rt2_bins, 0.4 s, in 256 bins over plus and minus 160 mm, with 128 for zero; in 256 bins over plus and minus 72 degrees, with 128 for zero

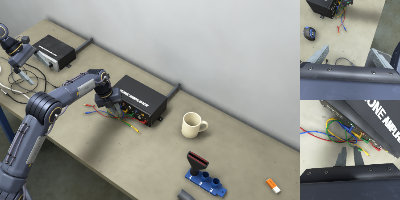R 640 -224 62, 16 -29 -95, 62 -72 32, 18. L 503 78 236, 17 -59 -79, -96 -28 0, 110. Camera -52 -854 1233, 55 36 -76, 58 -81 3

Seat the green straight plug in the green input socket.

0 128 115 129 146 119 69 213 128 128 128 128 128 128 0
